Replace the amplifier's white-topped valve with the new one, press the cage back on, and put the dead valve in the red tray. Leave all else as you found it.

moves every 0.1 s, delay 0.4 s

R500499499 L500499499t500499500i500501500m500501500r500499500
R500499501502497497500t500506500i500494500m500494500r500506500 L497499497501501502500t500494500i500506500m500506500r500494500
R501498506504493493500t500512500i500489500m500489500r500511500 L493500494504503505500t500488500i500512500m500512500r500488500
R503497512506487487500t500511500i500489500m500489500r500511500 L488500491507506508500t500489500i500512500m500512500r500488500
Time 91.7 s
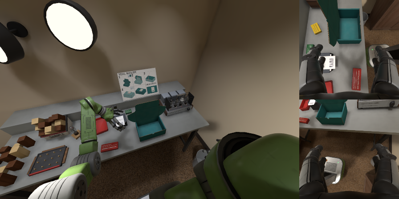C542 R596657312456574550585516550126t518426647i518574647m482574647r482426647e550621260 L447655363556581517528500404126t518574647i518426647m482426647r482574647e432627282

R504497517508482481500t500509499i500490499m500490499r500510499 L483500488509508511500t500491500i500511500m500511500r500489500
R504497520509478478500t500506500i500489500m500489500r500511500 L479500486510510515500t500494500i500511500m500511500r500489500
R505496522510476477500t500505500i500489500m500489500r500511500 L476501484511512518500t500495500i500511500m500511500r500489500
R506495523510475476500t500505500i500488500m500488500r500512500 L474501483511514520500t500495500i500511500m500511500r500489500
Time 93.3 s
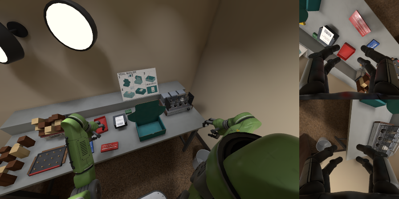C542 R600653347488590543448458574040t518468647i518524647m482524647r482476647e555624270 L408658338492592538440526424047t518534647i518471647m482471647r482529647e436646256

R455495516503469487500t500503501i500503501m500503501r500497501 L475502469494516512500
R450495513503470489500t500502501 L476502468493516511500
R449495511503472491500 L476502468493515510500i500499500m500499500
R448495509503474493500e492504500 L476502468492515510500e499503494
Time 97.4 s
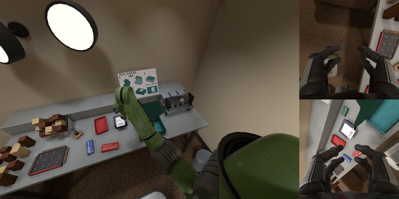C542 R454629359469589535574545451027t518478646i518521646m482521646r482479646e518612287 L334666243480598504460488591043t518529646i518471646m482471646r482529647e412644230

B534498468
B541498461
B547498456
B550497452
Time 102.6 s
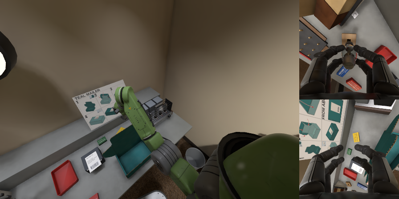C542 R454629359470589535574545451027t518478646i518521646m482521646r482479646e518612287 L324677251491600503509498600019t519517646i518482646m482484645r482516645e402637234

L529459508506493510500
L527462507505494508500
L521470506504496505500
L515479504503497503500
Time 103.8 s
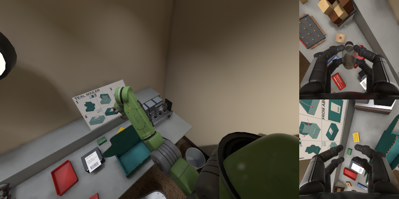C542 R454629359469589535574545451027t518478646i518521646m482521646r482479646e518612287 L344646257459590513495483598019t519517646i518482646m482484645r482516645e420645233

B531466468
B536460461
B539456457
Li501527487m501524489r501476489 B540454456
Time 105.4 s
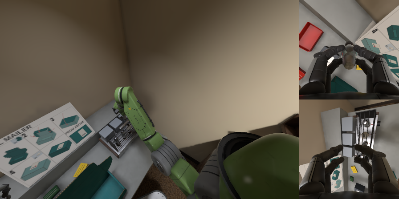C542 R454628358469589535574545451027t518478646i518521646m482521646r482479646e518612287 L344646257459590513495483598020t519517646i518482646m482484645r482516645e421646234

Lt498481492i502527487m502524489r502476489
Li502527487m502524489r502476489
Li502527487m502524489r502476489
R501502499499500499500 L501499499i502527487m502524489r502476489
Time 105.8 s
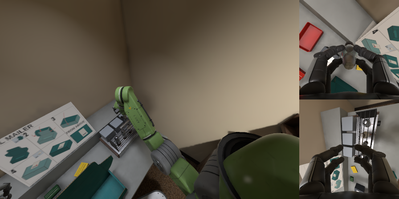C542 R454629359469589535574545451027t518478646i518521646m482521646r482479646e517612286 L344646257459590513495483598020t519517646i518482646m482484645r482516645e420645233

R502507501497500497500 Li502527487m502524489r502476489
R502514502494500495500 Li502527487m502524489r502476489
R501521502491500493500 Li502527487m502524489r502476489
R500526501489500491500 Li502527487m502524489r502476489
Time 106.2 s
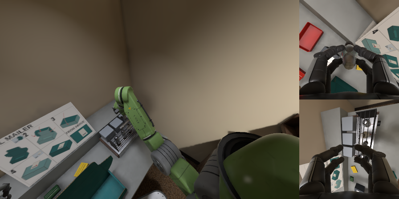C542 R454629359470589535574545451027t518478646i518521646m482521646r482479646e518612287 L344646257459590513495483598020t519518646i518482646m482484645r482516645e420646233

R499528501488500489500 Li502527487m502524489r502476489
R499530501488500489500 Li502527487m502524489r502476489
R500531501488500489500 Lt499481491i502527487m502524489r502476489
R501531501489500490500 Li502527487m502524489r502476489
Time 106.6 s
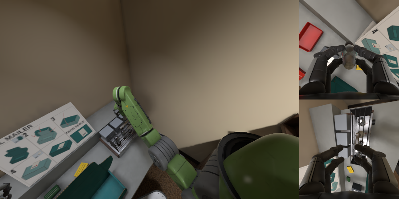C542 R454637359478594525578532446027t518478646i518521646m482521646r482479646e515610290 L344646257459590513495483598020t519518646i518482646m482484645r482516645e420646233

R501530501492500493500 Li502527487m502524489r502476489
R501527500496500496500t500504500i500495500m500495500r500505500 Li502527487m502524489r502476489
R502521499 Li502527487m502524489r502476489
R502513499t500504500i500495500m500495500r500505500 Li502527487m502524489r502476489
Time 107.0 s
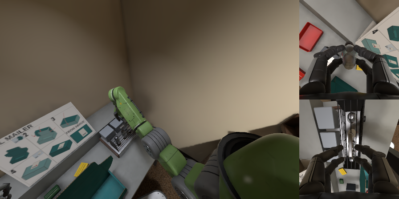C542 R454651359495600506582508443027t518478646i518521646m482521646r482479646e508605298 L344646257459590513495483598020t519518646i518482646m482484645r482516645e421646233

R502505498500500501500t500504500i500495500m500495500r500505500 Li502527487m502524489r502476489
Rt500504500i500495500m500495500r500505500 Li502527487m502524489r502476489
Rt500504500i500495500m500495500r500502500 Li502527487m502524489r502476489
Rt500499500i500495500m500495500r500500499 Li502527487m502524489r502476489
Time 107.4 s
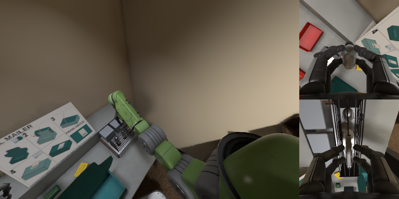C542 R454662359501600500582500442019t518482646i518517647m482517647r482483647e505606301 L344646257459590513495483598020t519518646i518482646m482484645r482516645e421646233

Ri500498500m500498500 Li502527487m502524489r502476489
Rt500511496i500485493m500485493r500517493 Li502527487m502524489r502476489
Rt500523489i500470482m500470482r500533483 Li502527487m502524489r502476489
R501499500t500532481i500459470m500459470r500544470 Li502527487m502524489r502476489
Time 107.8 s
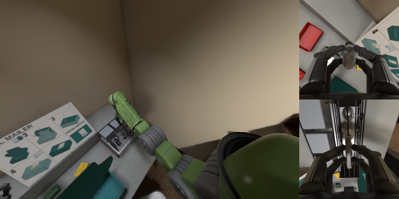C542 R454662359500600500582500442012t518485647i518513647m482513647r482485647e505606301 L344646257459590513495483598020t519518646i518482646m482484645r482516645e421646233

Rt500530482i500460471m500460471r500543471 Li502527487m502524489r502476489
Rt500529483r500542472 Li502527487m502524489r502476489
Li502527487m502524489r502476489
Li502527487m502524489r502476489
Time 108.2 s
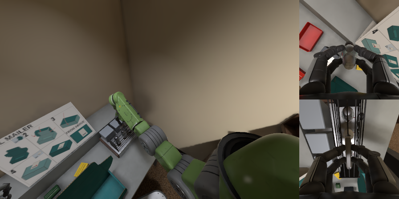C542 R454662359500600500582500442008t518487646i518510646m482510646r482487646e505607301 L344646257459590513495483598020t519518646i518482646m482484645r482516645e421646233

R502497499 Li502527487m502524489r502476489
Li502527487m502524489r502476489
R503497500 Li502527487m502524489r502476489
Li502527487m502524489r502476489
Li502527487m502524489r502476489
Li502527487m502524489r502476489
R502493499 Li502527487m502524489r502476489
R502488499 Li502527487m503524489r503476489
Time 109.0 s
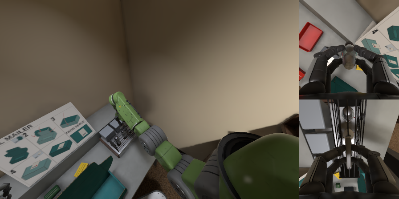C542 R454662359500600500582500442007t518487645i518510646m482510646r482487646e505607301 L344646257459590513495483598020t519518646i518482646m482484645r482516645e421646233

R502483499 Li502527487m503524490r503476489
R502480499 Li502527487m503524490r503476489
R501470499 Li503527487m503524489r503476489
R502458498501500501500 Li503528487m503524489r503476489
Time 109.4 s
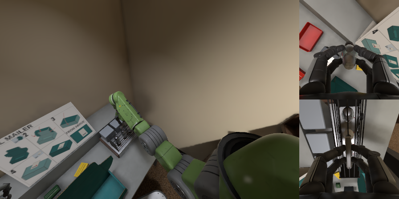C542 R454660359500600500582500442007t518487645i518510646m482510646r482487646e505606301 L344646257459590513495483598020t519518646i518482646m482484645r482516645e421646233

R507451495503500504500 Li503528487m503524489r503476489
R515451490505500507500 Li503528487m503524489r503476489
R527465482506500509500 Li503528487m503524489r503476489
R537482475507500510500e536524468 Li503528487m503524489r503476489
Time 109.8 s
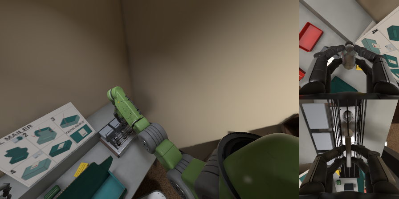C542 R454648359499600501582501442007t518487645i518510646m482510646r482487646e505600301 L344646257459590513495483598020t519517646i518482646m482483646r482516645e421645233

R542497470506500509500e537537466 Li503528487m503524489r503477489
R544506470504500507500e535540466 Li503528487m503524489r503477490
R540518472 Li503528487m503524489r503477490
R535529476499500498500e524526473 Li503528487m503524489r503476490e500499501
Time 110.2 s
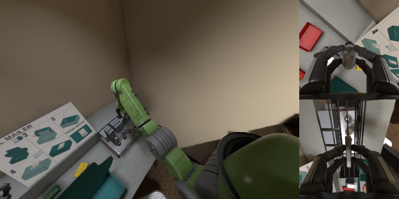C542 R464633353486598511580517443007t518487645i518510646m482510646r482487646e517602290 L344646257459590513495483598020t519517646i518482646m482483646r482516645e421645233

R527539482495500493500 Li503527487m503524489r503476489
R519546487492500490500 Li503527487m503524489r503476489
R513550491492500489500 Li503527487m503524489r503476489
R509550493493500489500e499508500 Li503527487m503524489r503476489
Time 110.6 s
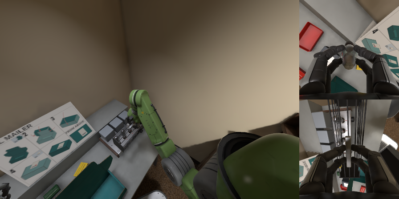C542 R478638343479597515579525444007t518487645i518510646m482510646r482487646e528614280 L344645257459590513495483598020t519517646i518482646m482483646r482516646e420645233

R506544495495500492500 Li503527487m503524489r503476489
R503536498497500496500 Li503527487m503524489r503476489
R502526499498500498500 Li503527487m503524489r503476489
R502516499 Li503527487m503524489r503476489
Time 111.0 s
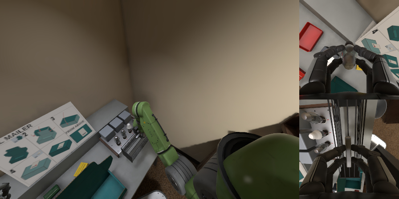C542 R486662337496600503582505442007t518487645i518510646m482510646r482487646e532622274 L344645257459590513495483598020t519517646i518482646m482483646r482516646e420645233

R501507499 Li503527487m503524489r503476489
Lt498480491i503527487m503524489r503476489
Li503527487m503524489r503476489
Li503527487m503524489r503476489
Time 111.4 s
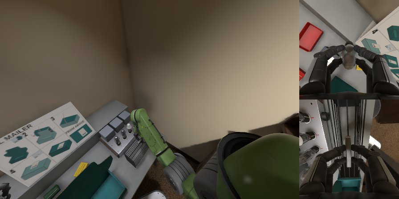C542 R487675336501600499582499442007t518487645i518510646m482510646r482487646e531626275 L344645257459590513495483598020t519517646i518482646m482483646r482516646e420645233

Li503527487m503524489r503476489
Li503527487m503524489r503476489
R501499499 Li503527487m503524489r503476489
R501500499 Li503527487m503524489r503476489
Li503527487m503524489r503476489
Li503527487m503524489r503477489
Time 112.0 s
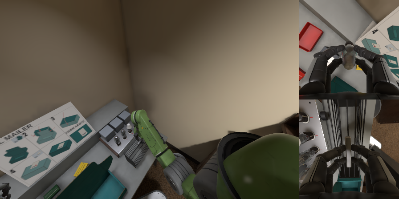C542 R487675336500600500582500442007t518487645i518510646m482510646r482487646e531627275 L344645257459590513495483598020t518517646i518482646m482483646r482516646e420645233

Ri500460472r500542471 Li503527487m503524489r503477489
Li503527487m503524489r503476489
R501501499t500518491i500474485m500473485r500528485 Li503527487m503524489r503477490
R501500499t500503499i500495498m500495498r500505498 Li503527487m503524489r503477490
R501499499t500499500i500501500m500501500r500499500 Li503527487m503524489r503477490
Rt500499500i500501500m500501500r500499500 Li503527487m503524489r503477490
Rt500499500i500501500m500501500r500499500 Li503527487m503524489r503477490
Rt500498500i500501500m500501500r500498500 Li503527487m503524489r503477490
R501496499t500492500i500510500m500510500r500492500 Li503527487m503524489r503477490
R501488500t500486500i500517500m500517500r500487500 Li503527487m503524489r503477490
R499479502501500501500i500515500m500515500r500488500 Li503527487m503524489r503477490
R495472507503500502500t500494500i500509500m500509500 Li503527487m503524489r503477490
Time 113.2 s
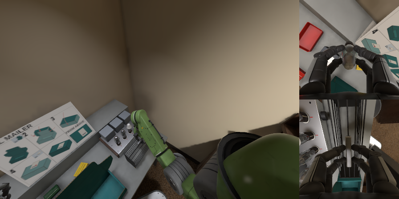C542 R487675336500600500582500442013t518484646i518513646m482513646r482485646e531627275 L344645257459590513495483598020t518517646i518482646m482483646r482516646e420645233

R487472514505500504500m500503500 Li503527487m503524489r503477490
R477481524508500506500 Li503527487m503524489r503477490
R470491532510500507500 Li503527487m503524489r503477490
R467494535509500507500 Li503527487m503524489r503477490
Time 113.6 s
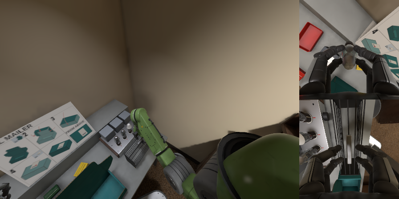C542 R486669337499600501582501442041t518471646i518528646m482528647r482473646e530623276 L344645257459590513495483598020t518517646i518482646m482483646r482516646e420645233

R468494534506500505500 Li503527487m503524489r503477490
R471494532503500503500 Li503527487m503524489r503477490
R475495528502500502500 Li503527487m503524489r503477490
R481496520 Li503527487m503524489r503477490
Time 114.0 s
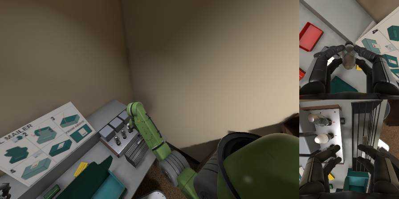C542 R476662347492599511581513443043t518471646i518530646m482529647r482471646e525623282 L344645257459590513495483598020t518517646i518482646m482483646r482516646e420645234

R489497512 Li503527487m503524489r503477490
R496498505 Li503527487m503524489r503477490
Li503527487m503524489r503477490
Li503527487m503524489r503477490
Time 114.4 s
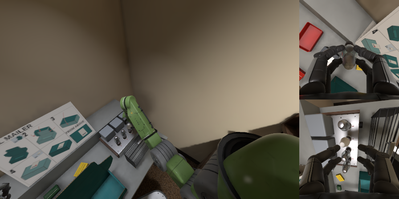C542 R462660362488598516581519444043t518471646i518530646m482529647r482471646e515619294 L344645257459590513495483598020t518517646i518482646m482483646r482516646e421645233

R502500499 Li503527487m503524489r503477490
R501501500499500500500 Li503527487m503524489r503477490
R500505501497500498500 Li503527487m503524489r503477490
R500509502495500496500 Li503527487m503524489r503477490
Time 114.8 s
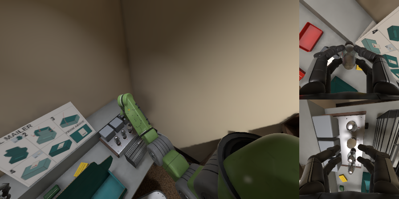C542 R460659365488598517580520444043t518471646i518530646m482529647r482471646e514619296 L344645257459590513495483598020t518517646i518482646m482483646r482516646e421645233

R499514504492500494500 Li503527487m503524489r503477490
R498519505491500493500 Li503527487m503524489r503477490
R499527504492500494500 Li503527487m503524489r503477490
R500533502495500496500 Li503527487m503524489r503477490
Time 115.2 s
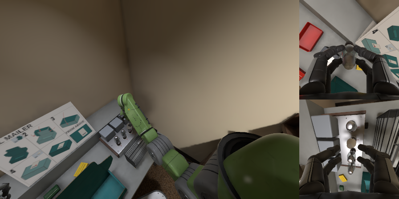C542 R459661365490599513581516443043t518471646i518530646m482529647r482471646e512617298 L344645257459590513495483598020t518517646i518482646m482483646r482516646e420645233

R501533500 Li503527487m503524489r503477490
R501528499t500503500i500496500m500496500r500504500 Li503527487m503524489r503477490
R502520499t500504500i500495500m500495500 Li503527487m503524489r503477490
R502512499m500495500r500504500 Li503527487m503524489r503477490
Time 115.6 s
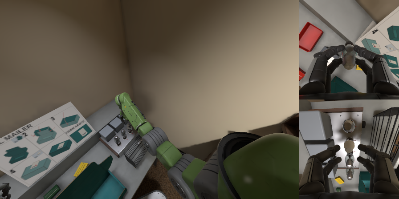C542 R459669366499600502582502442043t518471646i518530646m482529647r482471646e507613304 L344645257459590513495483598020t518517646i518482646m482483646r482516646e421645233

R501505499t500504500i500495500m500495500r500504500 Li503527487m503524489r503477490
R501501499i500495500m500495500r500504500 Li503527487m503524489r503477490
Rt500504500i500495500m500495500r500504500 Li503527487m503524489r503477490
Rt500503500i500495500m500495500r500504500 Li503527487m503524489r503477490
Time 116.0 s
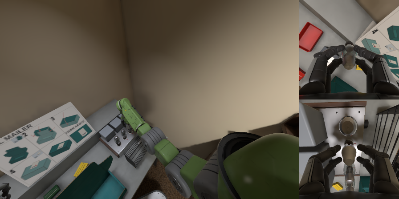C542 R459682367500600500582500442038t518473646i518527646m482527647r482473646e506616306 L344645257459590513495483598020t518517646i518482646m482483646r482516646e421645233

Rt500503500i500495500m500495500r500504500 Li503527487m503524489r503477490
Rt500501500i500495500m500499500r500504500 Li503527487m503524489r503477490
Rt500507498i500489496m500489496r500511496 Li503527487m503524489r503477490
Rt500517493i500475488m500474488r500525489 Li503527487m503524489r503477490
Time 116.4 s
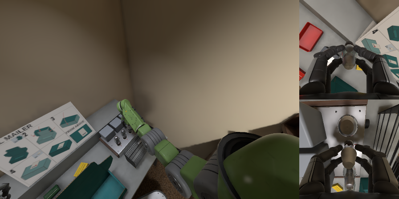C542 R459683367500600500582500442027t518478646i518521646m482521647r482478646e506617305 L344645257459590513495483598020t518517646i518482646m482483646r482516646e421645233

Rt500526488i500464479m500463479r500537480 Li503527487m503524489r503477490
Rt500526487i500464479m500464479r500537479 Li503527487m503524489r503477490
Rt499524488i500465480m500465480r500536480 Li503527487m503524489r503477490
Li503527487m503524489r503477490
R501496500 Li503527487m503524489r503477490
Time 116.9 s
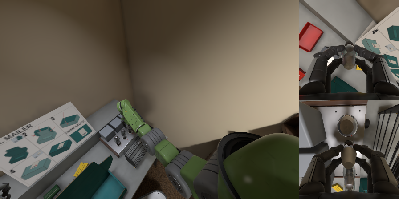C542 R459684366500600500582500442019t519481645i518517646m482517646r482481646e506617305 L344645257459590513495483598020t518517646i518482646m482483646r482516646e421645233

R501495500 Li503527487m503524489r503477490
Li503527487m503524489r503477490
Li503527487m503524489r503477490
Li503527487m503524489r503477490
Li503527487m503524489r503477490
R502492499 L505497504501499500500i503527487m503524489r503477490
R502487499 L510494512503497499500t499480490i503527487m503524489r503477490
R501482500 L517490523506494497500i503527487m503524489r503477490
R501479500 L523487532508492496500i503527487m503524489r503477490
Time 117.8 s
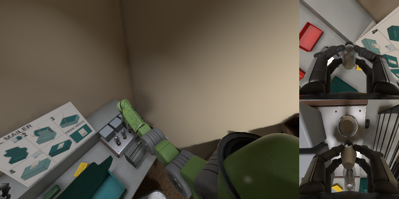C542 R459684366500600500582500442017t519483645i518516645m482516645r482482645e507617305 L344645257459590513495483598020t518517646i518482646m482483646r482516646e421645232

R503479497499500500500 L527486538508492496500t499479490i503528486m503525488r503476489
R503473498 L530487541509492495500t499477489i503532484m503529486r503472487
R501462499 L532489541509492495500t499474487i503535481m503533483r503469484
R501453499 L534491539508492494500t499473485i503537479m503535481r503467482
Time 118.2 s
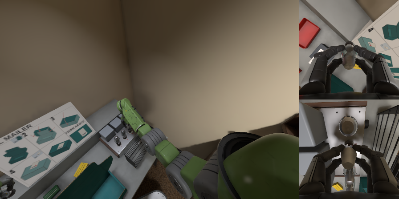C542 R459678367500600501582501442017t519483645i518516645m482516645r482482645e507616305 L349643265461591516488478597020t519517645i518482646m482483646r482516646e424641235

R506450501501498500500 L537492536507494494500i503537479m503535481r503467482
R513452503504495501500 L540493533506495494500i503537479m503534481r503467482
R523467506507492502500 L542494532506495493500i503537479m503534481r503467483
R532485510510489503500 L542495532506495493500i503537479m503534481r503467483
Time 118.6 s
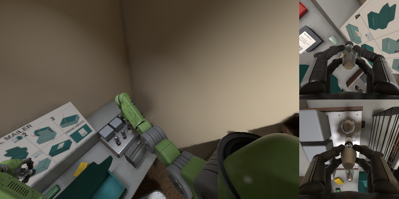C542 R459664367499600500582501442017t519483645i518516645m482516645r482482645e506609306 L362638283465591522474468591019t519517645i518482646m482484645r482516646e429635239

R536497513512488503500 L542495532505495493500i503537479m503535481r503468483
R536499513513488503500e526516483 L542495533505495493500i503537479m503535481r503468483
R536499514514487501500e525515483 L541495533505495493500i503537479m503535481r503468483
R537499514514487500500 L540495533505495493500i503537479m503535481r503468483e508492511
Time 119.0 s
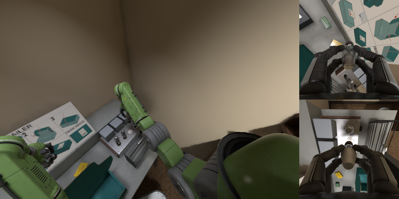C542 R465647369496600509587508450017t519483645i518516645m482516645r482482645e513607302 L379636298472592527462463585019t519517645i518482646m482484645r482515645e435632241

R539499515512487499500 L540496533505495493500i503537479m503535481r503468483
R541499516511486497500 L541497532504495493500i503537479m503535481r503468483
R543499517510486494500 L541499533502495492500i503537479m503535481r503468483
R544499518509486492500 L540500534501495492500t498474486i503537479m503535481r503468483
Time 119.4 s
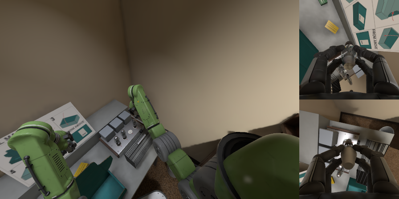C542 R480648376489596527594519471017t519483645i518516645m482516645r482482645e523615295 L397635313478592531452462579019t519517645i518482646m482484645r482515645e438629245

R543499518507486491500 L540502534499494493500i503537479m503535481r503468483
R541498517506487491500 L540505534497494493500i503537479m503535481r503468483
R533498513505489493500 L539507533495493494500i503537479m503535481r503468483
R524499508504493494500 L539509533494493494500i503537479m503535481r503468483
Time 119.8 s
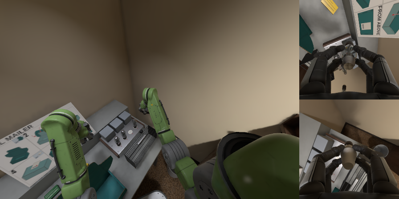C542 R498648384487591540599516495017t519483645i518516645m482516645r482482645e531619292 L414635328486593533442465573019t519517645i518482646m482484645r482515645e441628255

R513499504502496496500i501466480m501466481r501536480 L538510533492493494500i503537479m503535481r503468483
R505498500i501466480m501466481r501536480 L537512533491493494500i503537479m503535481r503468483
Ri501466480m501466481r501536480 L537514533490492495500i503537478m503535480r503468482
R499499499i501466480m501466481r501536480 L537515533490492495500i503537478m503535480r503468482
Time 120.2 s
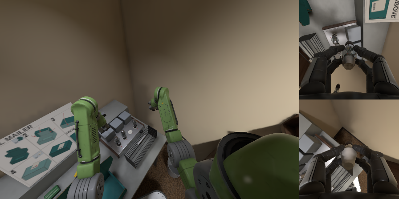C542 R514648391490589545599505514017t519483645i518516645m482516645r482482645e536619292 L432638343491596525431476569019t519517645i518482646m482484645r482515645e446623267

Ri501466480m501466481r501536480 L532521529491494496500i503537479m503535481r503468483
Ri501466481m501466481r501536480 L525531522493495497500i503537479m503535481r503468483
Ri501466481m501466481r501536480 L514541512497497498500i503537479m503535481r503468483
Ri501466480m501466481r501536480 L504548503i503537479m503535480r503468482
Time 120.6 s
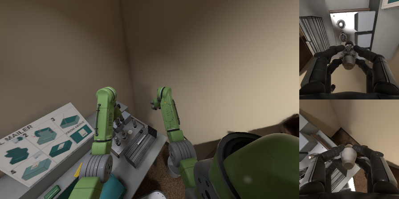C542 R516647392491589546599502516017t519483645i518516645m482516645r482482645e536619292 L449645358497600509422492562019t519517645i518482645m482484645r482515645e451615285

Ri501466480m501466481r501536480 L498549498i503537479m503535480r503468482
Ri502466481m502466481r502536480 L497544497i503537479m503535480r503468482
Ri502466481m502466481r502536480 L497534498i503537479m503535481r503468483
Ri502466481m502466481r502536480 L498524499i503537479m503535480r503468482
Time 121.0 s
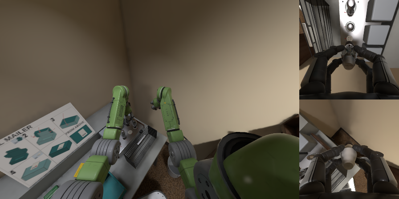C542 R516648392491589545599502516017t519483645i518516645m482516645r482482645e535619292 L459660366499600498418500558019t519517645i518482645m482484645r482515646e454617291

Ri502466480m502466481r502536480 L498514499i503537479m503535480r503468482
Ri502466480m502466481r502536480 Li503537479m503535480r503468482
Ri502466481m502466481r502536480 Lt498477489i504533483m504530485r504472487
Ri502466481m502466481r502536480 Lt498481491i504527487m504525488r504478490
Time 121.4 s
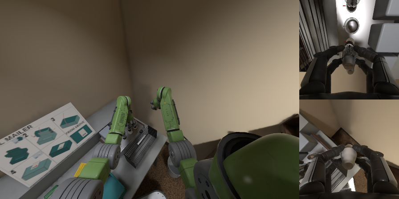C542 R516648392491589546599502516017t519483645i518516645m482516645r482482645e536619292 L459677366500600499418500558019t519517645i518482645m482484645r482515645e454621289

Ri502466481m502466481r502536480 Li504527487m504525488r504478490
Ri502466480m502466481r502536480 Li504527487m504525488r504478490
R499499498i502466480m502466481r502536480 L499499498i504527487m504525488r504477490
R498500498i502466481m502466481r502536480 L498499497i504527487m504525488r504477490
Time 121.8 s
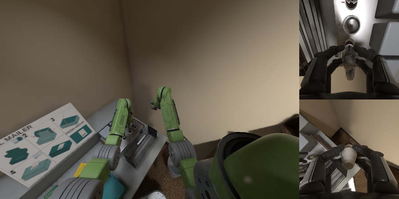C542 R516648392491589545599502516017t519483645i518516645m482516645r482482645e536619292 L459680366500600500418500558019t519517645i518482645m482483645r482516646e454622288

R498500498i502466481m502466481r502536480 Li504527487m504525488r504477490
Ri502466481m502466481r502536480 Li504527487m504525488r504477489
Ri502466481m502466481r502536480 Li504527487m504525488r504477489e499490503
Ri502466481m502466481r502536480 Li504527488m504525489r504477490e499490503
